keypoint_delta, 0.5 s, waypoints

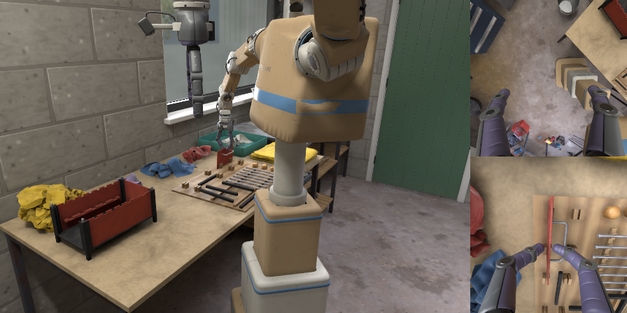R -47 564 1710, 0 100 0, 86 0 -51, 13, tips 0 -15 145, 0 14 146. L -70 112 604, 0 100 0, -18 0 98, 126, tips 0 75 146, 0 -74 147. Base. Camera 672, 0 34 94, 100 -1 0

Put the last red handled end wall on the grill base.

R501509499505499499495499504t500504500i500496500 L500500500500500500500500500 B500500500
